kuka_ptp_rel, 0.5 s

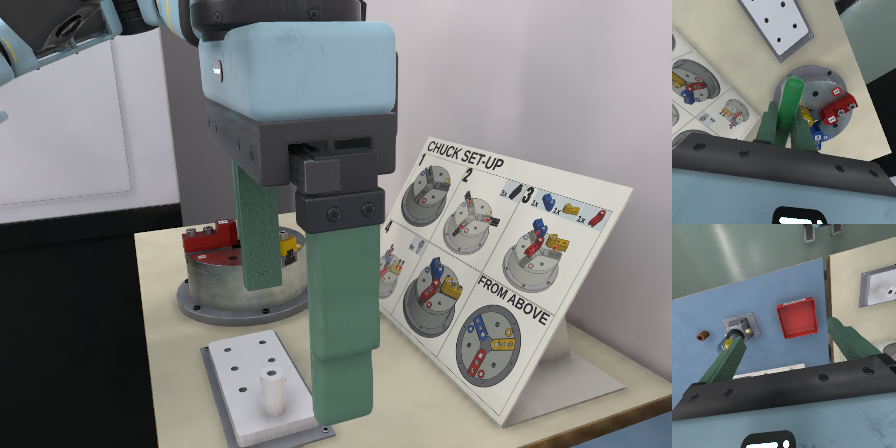R joints 4 113 16 125 -66 85 -142, 312 -388 300, 0 0 -100, 0 100 0, 110. L joints 124 34 -108 106 -72 81 -71, 426 145 256, 1 -1 -100, -66 75 -1, 17. Torso joints 509. Base. Camera 255 -598 413, 34 89 -31, 93 -36 -2

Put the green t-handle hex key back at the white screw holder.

R: PTP_REL {A1 -0.77, A2 0.17, A3 0.00, A4 -0.15, A5 -0.10, A6 -0.37, A7 -0.11}
L: PTP_REL {A1 0.08, A2 -15.71, A3 -3.26, A4 -2.92, A5 2.56, A6 -7.61, A7 61.81}
L: GRIP(0.0)
SET_torso({t1 1.4})
